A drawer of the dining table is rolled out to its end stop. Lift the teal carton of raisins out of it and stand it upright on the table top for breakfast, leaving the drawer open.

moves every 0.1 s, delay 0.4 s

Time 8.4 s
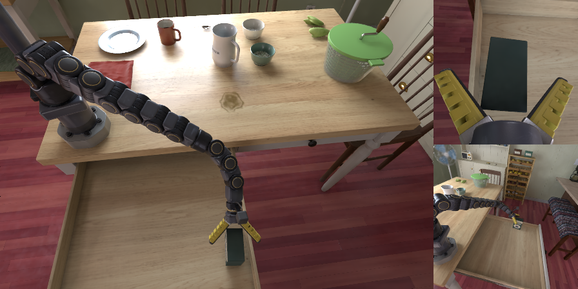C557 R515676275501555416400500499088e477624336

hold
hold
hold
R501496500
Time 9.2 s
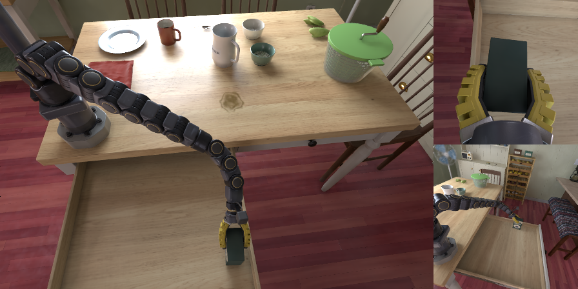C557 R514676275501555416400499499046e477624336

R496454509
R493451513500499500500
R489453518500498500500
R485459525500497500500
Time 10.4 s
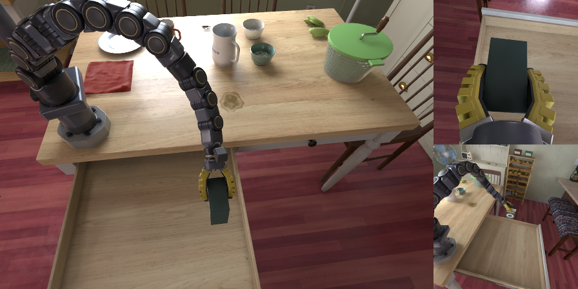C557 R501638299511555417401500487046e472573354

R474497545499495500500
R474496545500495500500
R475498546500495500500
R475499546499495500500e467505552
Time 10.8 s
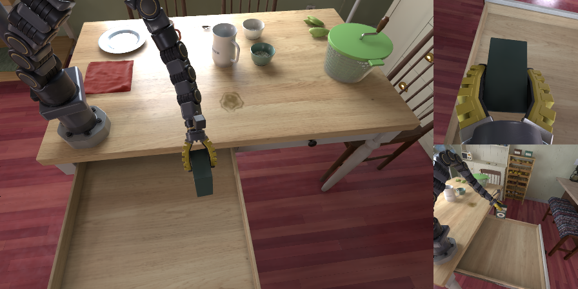C557 R490635319518555418402500479046e465567376

R476499545500494500500e462508551
R477499546500494500500e460506547
R475499545499494500500e460504542
R476501546500494500500e461501537
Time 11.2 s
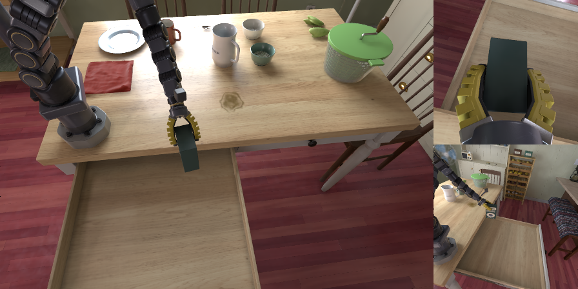C557 R479634338524554420404500472046e453567400

R475502546500495500500e463499533
R475504546500495500500e465499530
R475506546500494500500
R477508544500494500500
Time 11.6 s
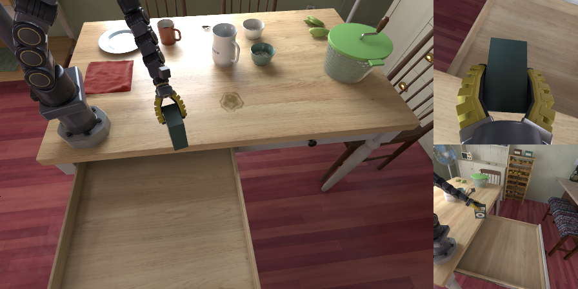C557 R468634357531554422407500463046e436570420

R479510540500495500500
R482511533500496501500
R485510526499497501500
R489508519499497500500
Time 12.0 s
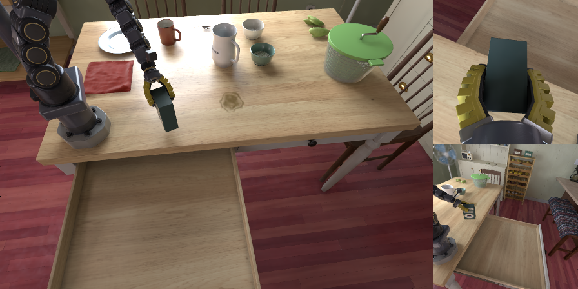C557 R457636376538554425411501455046e419569433

R493506513e486508507
R496504507
hold
hold
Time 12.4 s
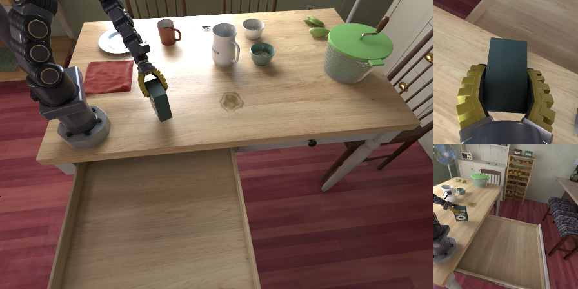C557 R450640390542554427413500450046e409571440

R500499501
R500500501
R500503500
R500505500
R500505500
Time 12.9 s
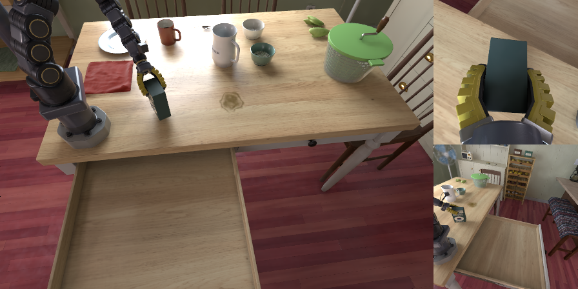C557 R449642392543554428414500449046e405574442

R500505500
R500505500
R500505500
R500505500e496508501
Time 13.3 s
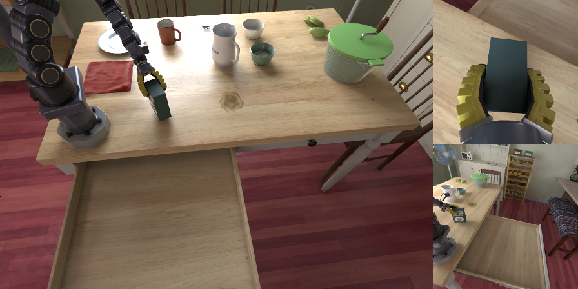C557 R449644392543554428414500449046e405575443

R500505500
R500505500
R500499500
R499499501
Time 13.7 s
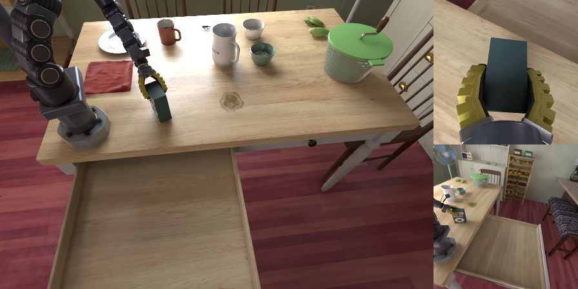C557 R449646392542554427414500449046e406578443

hold
hold
hold
hold
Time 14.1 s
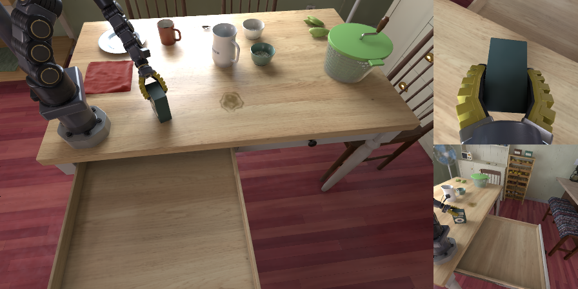C557 R449646392542555428414500449046e405578443

R500500500500500500539
hold
hold
R500500500
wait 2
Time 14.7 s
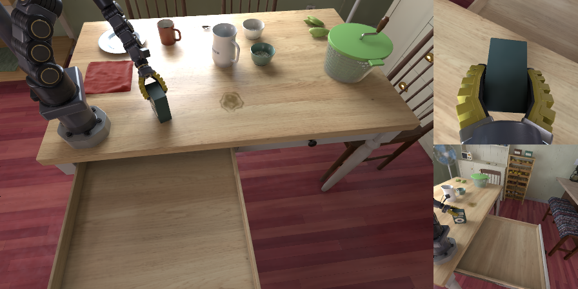C557 R449646392542554428414500449055e405579443

R499498502
R496493506
R493486512
R490478517
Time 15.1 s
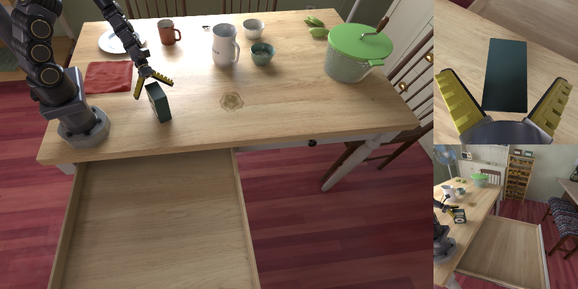C557 R449646392542554428414500449088e405579443

R489473519500500500500
R490473518
R492476514
R495481510
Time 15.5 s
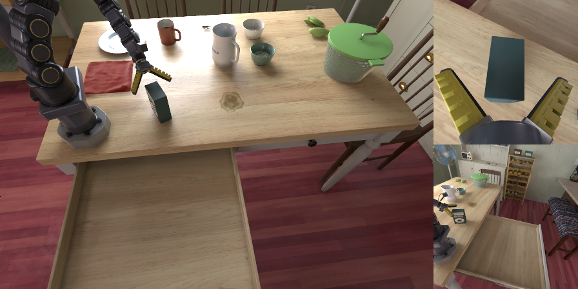C557 R446642396542554428414500449088e403575444

R497488506
R498495503
hold
hold
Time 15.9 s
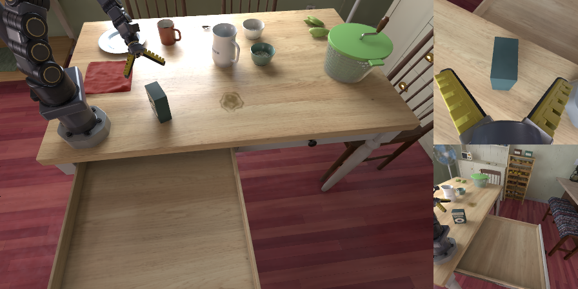C557 R442631403542555428414500449088e397563442

hold
hold
hold
hold
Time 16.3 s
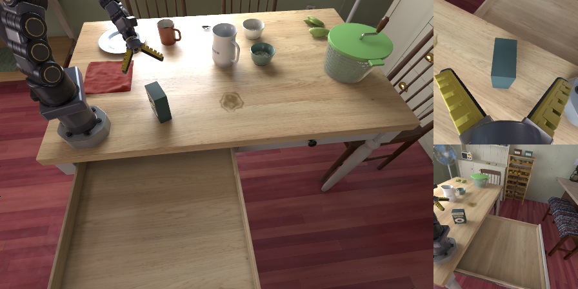C557 R442629404543555428414500449088e395560442

hold
hold
hold
hold
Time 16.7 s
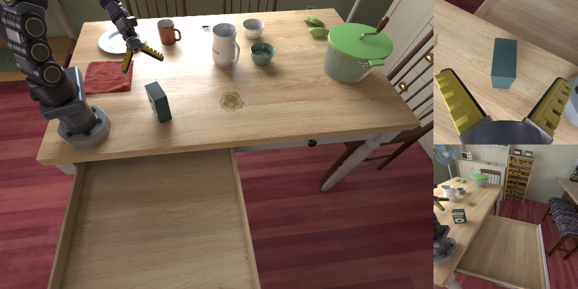C557 R442629404542555428414500449088e395560442

hold
hold
hold
hold
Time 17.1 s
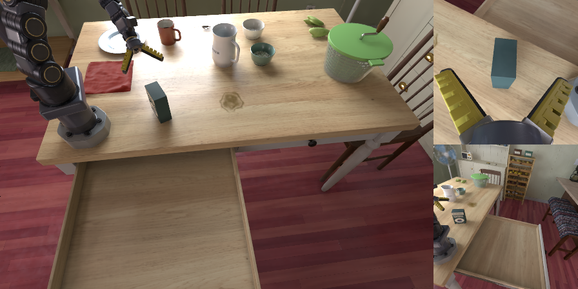C557 R442629404542555428414500449088e395560442

done
